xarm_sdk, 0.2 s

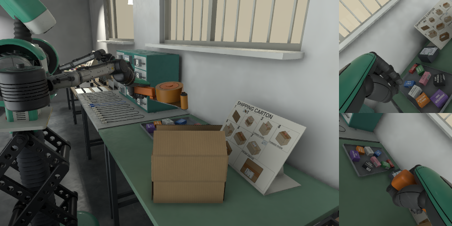R 448 -174 310, 19 14 -97, 75 62 24, 0, tips 35 67 102, 20 37 78, 6 33 77, -8 27 75, -19 29 76. L 490 274 345, 38 -18 -91, -83 38 -42, 0, tips 9 -42 122, 21 -48 125, 3 -52 126, -12 -51 122, -28 -53 109. Base. Camera 232 -1110 574, 34 89 -31, 94 -35 1
right.set_servo_cartesian([447.6, -174.4, 309.5, 166.1, 0.5, 129.2])
right.set_gripper_position(0)
right.move_thumb(35.2, 67.3, 101.8)
right.move_index(19.6, 36.7, 77.7)
right.move_middle(5.8, 33.4, 77.3)
right.move_ring(-8.0, 26.6, 74.8)
right.move_little(-18.9, 28.8, 75.6)
left.set_servo_cartesian([490.3, 273.8, 344.9, -155.1, -0.5, -114.8])
left.set_gripper_position(0)
left.move_thumb(8.6, -41.5, 122.0)
left.move_index(21.3, -48.3, 124.6)
left.move_middle(3.0, -51.8, 126.0)
left.move_ring(-12.3, -51.2, 121.9)
left.move_little(-27.8, -52.9, 109.2)
base.move(0.0, 0.0, 0.0)

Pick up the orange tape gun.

right.set_servo_cartesian([446.2, -213.3, 324.4, 161.8, -0.2, 131.4])
right.move_thumb(31.5, 87.7, 83.1)
right.move_index(19.6, 34.3, 70.9)
right.move_middle(5.9, 33.2, 69.4)
right.move_ring(-8.3, 27.2, 70.0)
right.move_little(-16.0, 27.8, 68.9)
left.set_servo_cartesian([490.2, 274.4, 345.0, -155.2, -0.5, -114.8])
left.move_thumb(8.5, -42.1, 121.7)
left.move_index(21.4, -47.8, 124.4)
left.move_middle(3.5, -49.0, 124.5)
left.move_little(-27.8, -53.5, 109.2)
base.move(0.0, 0.1, 0.0)
